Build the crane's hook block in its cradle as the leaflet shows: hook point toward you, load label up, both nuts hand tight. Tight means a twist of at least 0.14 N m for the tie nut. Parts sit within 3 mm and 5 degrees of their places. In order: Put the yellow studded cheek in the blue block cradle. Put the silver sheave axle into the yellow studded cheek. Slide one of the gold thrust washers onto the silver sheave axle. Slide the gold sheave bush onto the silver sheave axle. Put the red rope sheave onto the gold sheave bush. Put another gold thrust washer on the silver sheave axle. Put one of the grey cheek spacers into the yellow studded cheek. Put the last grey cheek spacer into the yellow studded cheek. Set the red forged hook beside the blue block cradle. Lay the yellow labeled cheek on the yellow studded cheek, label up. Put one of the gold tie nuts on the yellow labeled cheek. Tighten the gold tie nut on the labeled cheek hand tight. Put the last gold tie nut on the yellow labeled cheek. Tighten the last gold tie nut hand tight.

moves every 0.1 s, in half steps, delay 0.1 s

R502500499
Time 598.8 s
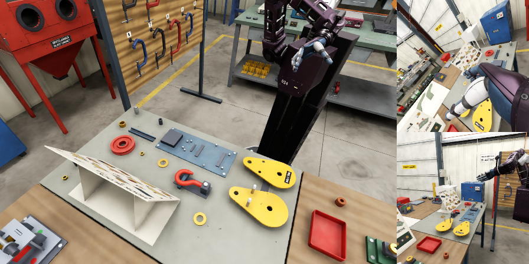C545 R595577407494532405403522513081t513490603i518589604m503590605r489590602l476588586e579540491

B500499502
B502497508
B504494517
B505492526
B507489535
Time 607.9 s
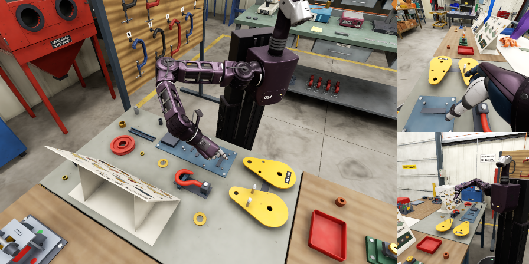C545 R513653381535585539567506426061t513489603i513589604m505537562r491533556l482533550e472599446

R395496573489500510500
R408494573491500509500e512480574
R423494571491502509500e514480564
R436494567492502506500e515484557
R447494562493502503500e515490552
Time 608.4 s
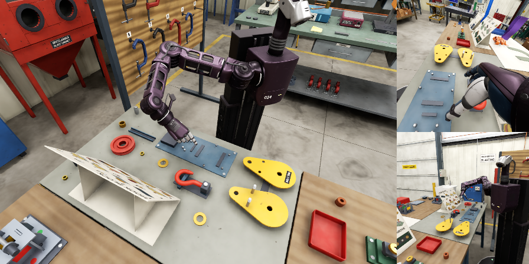C545 R488652399530590531566504425061t513489603i513589604m505537562r491533556l482533550e475594465

R459494554493502503500e514490540
R466496546e513492533
R476496538496500502500e510496526
R485496529496500502500e507498521
R491498519e506496513
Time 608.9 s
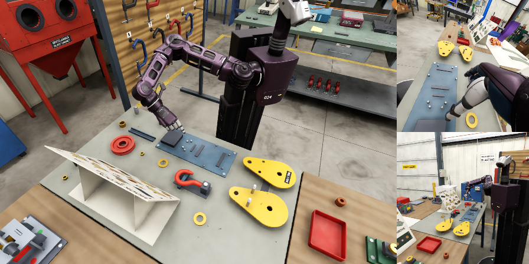C545 R478651412529592525565500424061t513489603i513589604m505537562r491533556l482533550e478592474

hold
R500498500500500500500
hold
hold
hold
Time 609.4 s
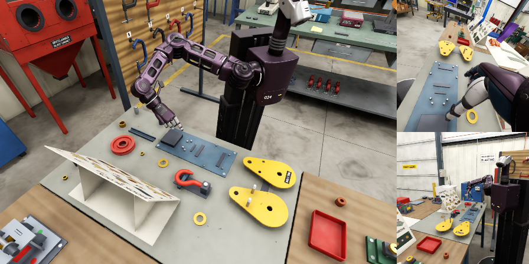C545 R477650414529593524564500424061t513489603i513589604m505537562r491533556l482533550e479592474

hold
hold
R505500497
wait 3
R504520498t500507501i500493501
R504540498t500511498i500488497
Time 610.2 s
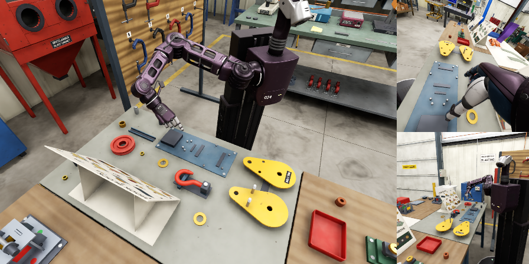C545 R478652414529593524564500424058t513491604i513586605m505537562r491533556l482533550e478593474

R504546498t500508498i500493498
R502540499t500506495i500496495
R502528499t500506500i500495500
R504518498t501518499i501482498m500500498r500501498l501500498
R504510498t500501499i500499500m501500500r500501500l501500500
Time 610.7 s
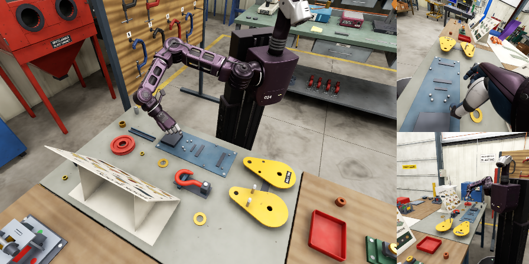C545 R478661414529593524564500424033t513507602i513570602m505537562r491534555l482533549e477597473

Rt500508498i500493499m500500499r500500499l500500499
Rt501515497i501487497m500500497r500500498l500500498
Rt502519497i502481496m500500497
Rt501511498i501490498m500500497r500500498l501500498
Rt499488499i499506499m500500503r500500502l500500501
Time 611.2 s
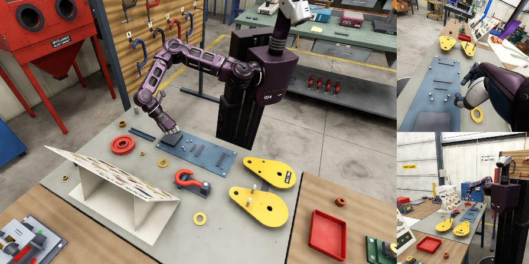C545 R478662414529593524564500424006t514526598i514553598m505537558r492534553l482533547e477597473

Rt499495493i499506494m500500504r500500502l500500502
Rt499488493i499516494
Rt497484502i499519503r500500501l500500501
Rt498485505r500500501l500500501
R504500498
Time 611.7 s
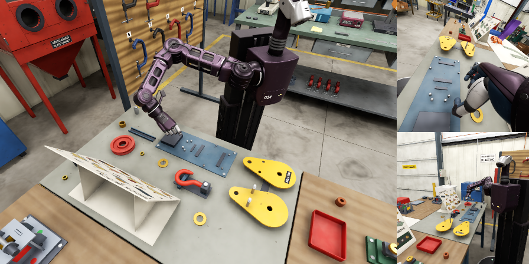C545 R478662414529593524564500424038t512506597i513575598m505537562r492534555l482533549e477597473

R520498486t501496501i500501501
R543496469
R567494449498494501500
R584494434496486502500
R595494425496482502500
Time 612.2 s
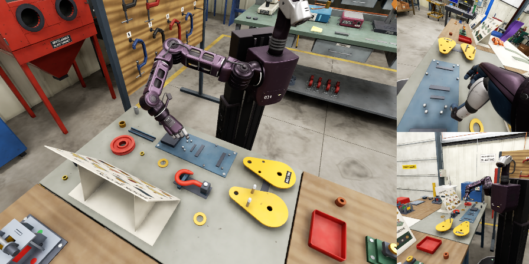C545 R489661404527593525568500427042t513502598i513576599m505537562r492534555l482533550e475596468

R601492422496478502500
R603494423495476503500
R605496423494476501500
R604498421494476501500
R604498421494474501500
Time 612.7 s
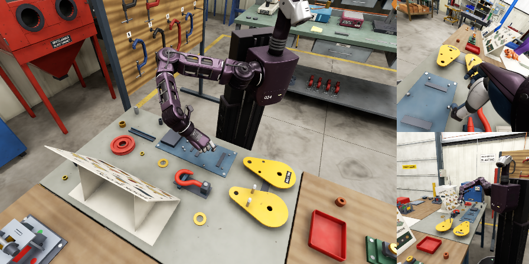C545 R515660385520594526582498443042t513502598i513576599m505537562r492534555l482533550e472600446

R604498421493474499500
R604498421493476499500
R603500423493476499500
R603502423494474501500
R603508423494474501500
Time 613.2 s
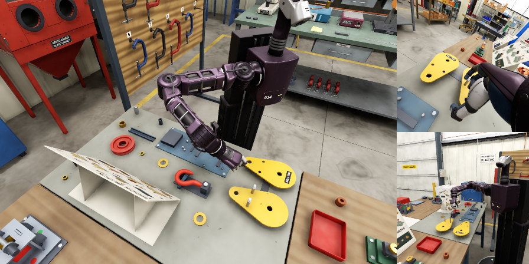C545 R541660364514596525593496463042t513502598i513576599m505537562r492534555l482533550e478613415

R602514424493476499500
R602526424493476499500
R598536426493476499500
R591544434493478499500
R584546439493480499500
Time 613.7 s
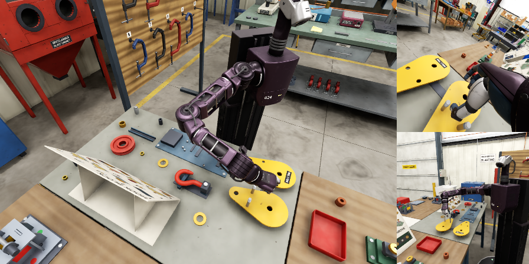C545 R566667345510597524599494485042t513502598i513576599m505537562r492534555l482533550e499627388

R570544447496486500500e585522445
R556536459496492500500
R538526472
R525518482
R514508491
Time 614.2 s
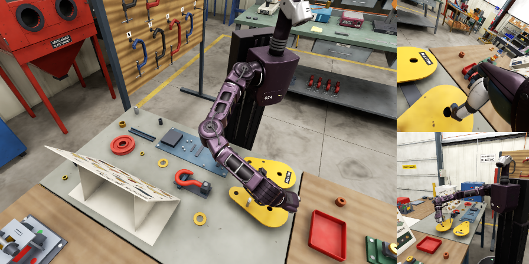C545 R580676335509597522599493492042t513502598i513576599m505537562r492534555l482533550e516631379

R505504497
hold
hold
R501498502
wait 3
R499498503
R498498505
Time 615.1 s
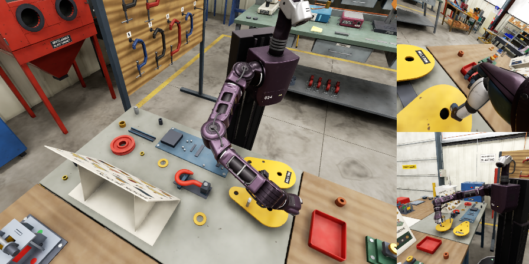C545 R580676334509597522599493492042t513502598i513576599m505537562r492534555l482533550e517631378

hold
hold
hold
R502520508
R501542511500498500500
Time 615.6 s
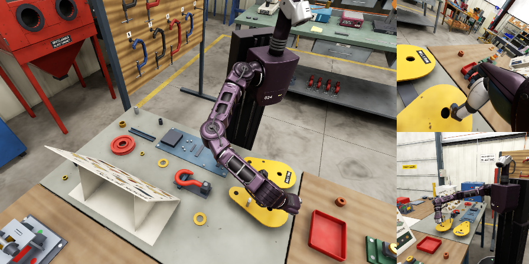C545 R580676334509597522599493492042t513502598i513576599m505537562r492534555l482533550e516632379

R500548509
R502540504
R501530502
R502522504
R506518504
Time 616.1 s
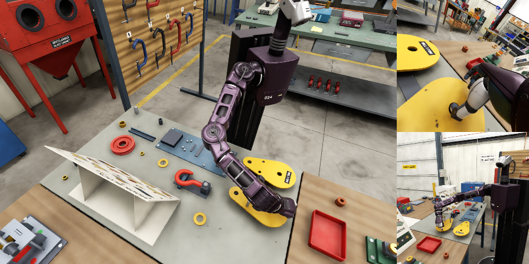C545 R580687335509597522599493493042t513502598i513576599m505537562r492534555l482533550e518637380

R511518506
R513518509
R511518510
R508514507t501501500
Rt502501500
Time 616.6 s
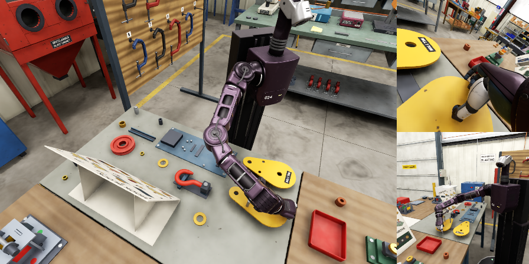C545 R582691336508597522600493493042t511502599i513576599m505537562r492534555l482533550e519639380

R502500504
hold
Rt501500500
hold
Ri500495495
Ri500495494
Ri500496494
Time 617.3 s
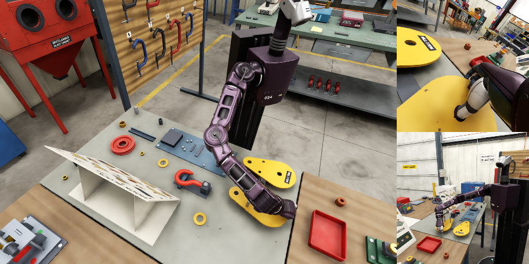C545 R582692337509597522599493493039t512502599i513572595m505537562r492534555l482533550e519639380

Ri500496496
Rt501510500i501493501m500500499r500500499
Rt502524497i502484499m500500498r500500498l501500498
Rt504536491i504476493m500500497r500500497
Rt504530492
Rt503521497i502484494m500500497r500500498l501500498
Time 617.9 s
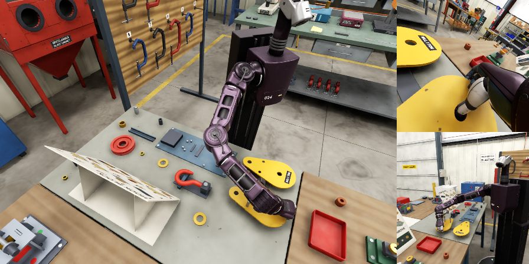C545 R582692337509597522599492493024t512514597i514562594m505538561r492534553l482533548e519639380

Rt502511500i501491496r500500498
Rt502504501i501497498m500500498r500500498l500500498
R503492503t502500501i501500499m500500498r500500498l500500498
R503484503t502499501i500502500m500500498r500500498
R503466501t502497501i500503500m500500498r500500498l500501498
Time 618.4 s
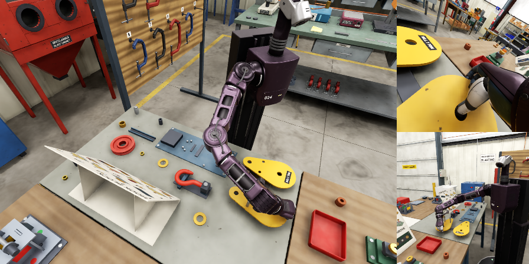C545 R582692337509597522599492493028t511511598i514564595m505539558r492533550l482533545e519639380

R503452501t502509499i500495498m500499498r500501499l500501499
R501452502t504525494i502482493
R501458502t507538487i504474487l500501500e493476494
R501470502i505475488m501500498r500501499e497480495
R501480502t505534489i504479490l500501499e502488495
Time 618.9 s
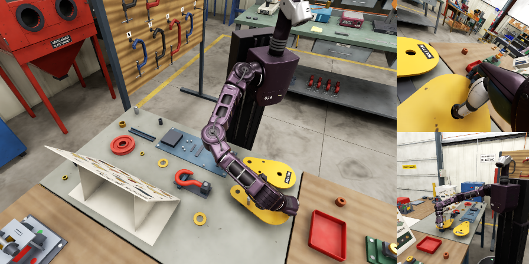C545 R583683337510597522599491493027t512510599i514559593m505540558r492534549l482534544e516635380

R501488502501500506500t502523494i501491497m500500498r500501498e505494496
Rt503510499i497498501m499500498l500501498e505496496
R502492504t503503500i498503502r499501498
Rt501497500i497506501
Rt502495499i498507501
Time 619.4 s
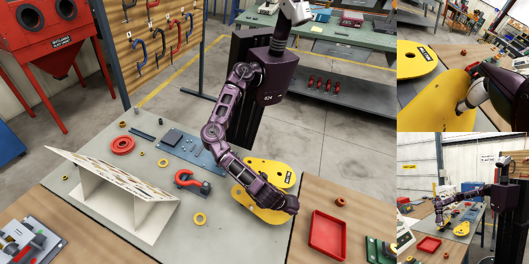C545 R583682336510597522599491493025t512513600i515560594m505541556r491536546l482536542e516635380

R502500504501500506500t502496499i498506500m500499499r500500501l500499501
R502510504t502503499i499501499m501498500r500500502l501499502
R501514502t503517497i501488496m501497500r500499503l501499503
R501514502t506533492i504476491
R503514503t508538488i504474488m500499499r500501500l500499500
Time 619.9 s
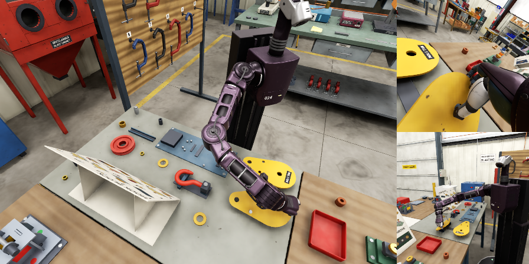C545 R582685336508597522600494493025t509511598i515561593m506537556r491535549l482535544e518636379

R504516505t506527493i502484494m500500498r500501498l500500499
R502514504t505521485i502486492m500500498l500501498
R500512504t505514489i502492495m499500498r500501498
R500510504t504508491i500497496
R497510503t504506495i500497497m500501498
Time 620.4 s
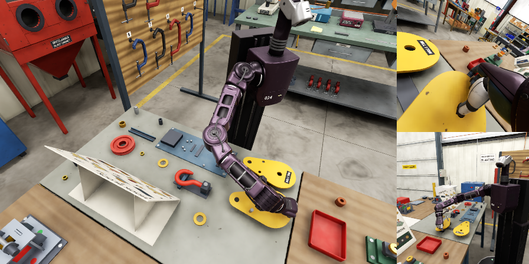C545 R583689336509597521599492493021t510514593i515559593m505537554r491537547l482535543e518638380

R497508503t504511496i500493497m500501499
Rt503502497i499503497m500501500r500499501
Ri500502496m500500501r500499502l501499502
Rt503506497i500494496m500500503r500499503
Rt504507497i501489497m500500504r500499503l500499503
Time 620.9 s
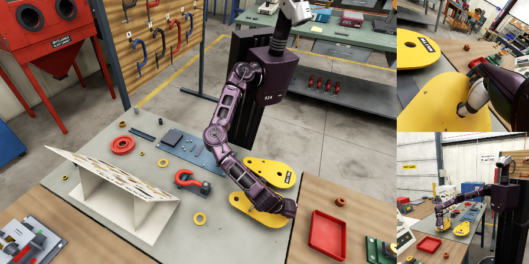C545 R583690336509597521599492493025t510513593i514566594m505537553r492536548l482535544e518639380

Ri501490497m500500505r500499503
R502502504501500502500m500500503l500500501
R503502505t503503500i500495499m500500503r500500502l501499502
R503502507t503496503i500504503m500501506l501499502
R504500509502494504500t503491505i500510504m500501505r500500502l500499503
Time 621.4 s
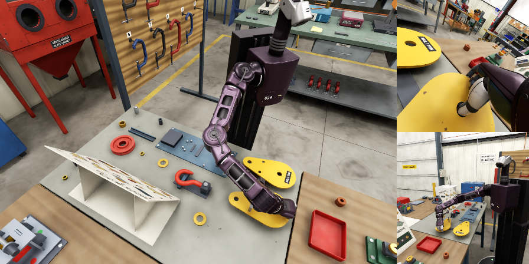C545 R583691337510597521599491493024t510514593i513566596m505535555r492535552l482533547e518639380

R506500508502488504500t503488505i500511503m500501505l500500503
R506500508502480504500t502489503m500501504r500500502l500500502
R504504509502476504500t502491501i500502500
R503502505501478502500t501494500
R502502504500482500500r500499501e522492490
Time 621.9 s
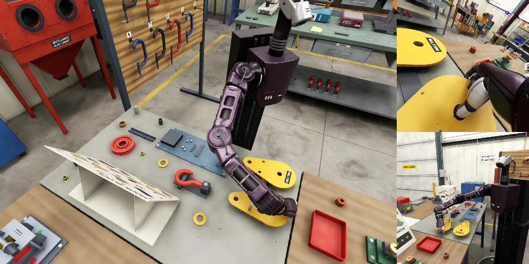C545 R584692338505597523599493508042t513501599i513577599m505536562r492535555l482533550e524639378

R502502504500488500500
Rt500498499
Rt499499499
hold
Rt499500499
Rt498500499
Rt499504497i500495495
R499502503501496502500t499506494i500495494e503492497
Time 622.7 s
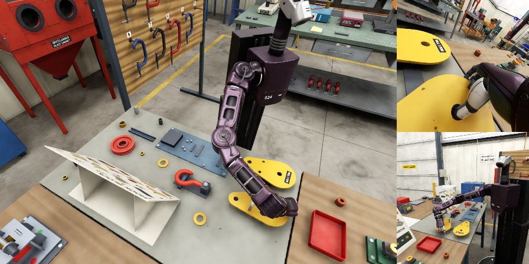C545 R584692339503597524599493515041t514502598i513574598m505536562r492534555l482533550e526638377

R500502504501494502500t499506494i500496494e505490496
R502502504498494501500t499499501i500496497
Rt499504502i500496501m499500500r500500499
Rt500512501i501491501m500500498r500500498l500500498
R501502502501500502500t501521498i502485498m500500497r500500497
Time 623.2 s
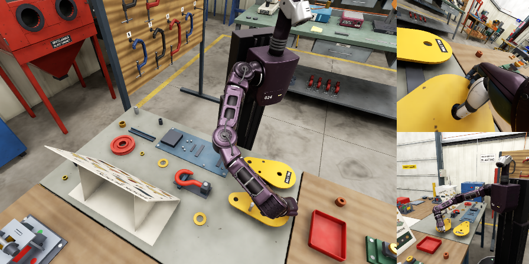C545 R583692339502597523598493518029t513509596i513565594m505537561r492534554l482533549e526637376

Rt501520497i502485496l501500498
Rt501517494i502485492m500500497r500500498l501501498
R502498504t501513492i502490494r500500498
R501492502t501510494i502493495m500500498r500500498l500500498
R501486502t501507496i501496496m500500498r500500498l500500498e499484494
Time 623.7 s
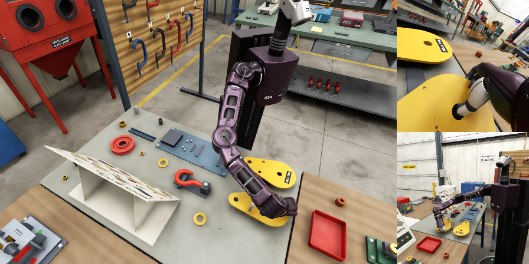C545 R583692339504597523598492518026t512512592i514563593m505539558r492534552l482534546e526637377

R501480502t501505497i500496497r500500498
R502474504t502504498i500497498m500500498r500500498l500501498
R502472504t502503498i500497499r500501499l500501499
R503468501500500509500i500498499m501498500l500500501
R503472501t501503498r500501501
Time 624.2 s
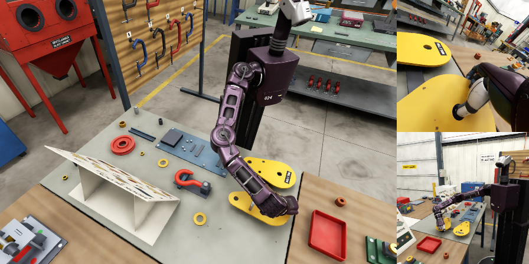C545 R583688339504597524598492518029t512511592i513565592m505540557r492535549l482534544e525635376

R503480501500500509500i500498499m500497501r500500502l500499502
Ri500498499r500500503l500499502
Rt502502498m500498501
R502492504499500507500i500498499r500500502l501500502
Rm500499501r500500502
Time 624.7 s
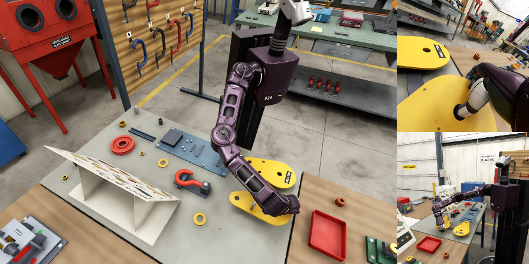C545 R583687339502597524598493518028t511511592i513566592m505537560r492534552l482533547e525634376

hold
Rl500500501
R495486509m500500501
R489480518499500507500r500500501e475486507
R479474532e458484513
